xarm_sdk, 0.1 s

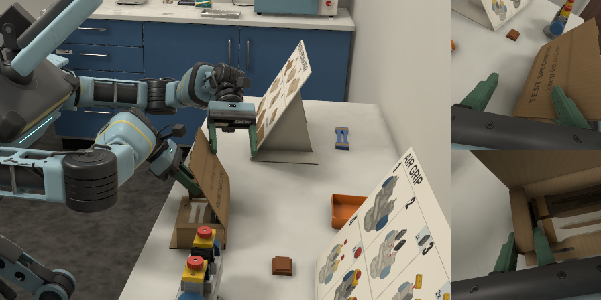R 555 43 35, 71 7 -70, 9 -100 -1, 24. L 644 42 141, 19 -81 -56, -96 -28 8, 82. Base. Camera 770 -1154 640, -11 92 -39, 99 13 2
right.set_servo_cartesian([555.4, 43.3, 35.2, -179.6, -45.5, 4.8])
right.set_gripper_position(185)
left.set_servo_cartesian([644.2, 41.9, 141.1, 171.8, -55.8, -66.7])
left.set_gripper_position(633)
base.move(0.0, 0.0, 0.0)

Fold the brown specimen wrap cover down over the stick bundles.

right.set_servo_cartesian([555.5, 43.6, 28.5, -179.6, -44.8, 5.3])
right.set_gripper_position(1)
left.set_servo_cartesian([636.4, 34.6, 128.3, 168.4, -53.9, -67.3])
left.set_gripper_position(683)
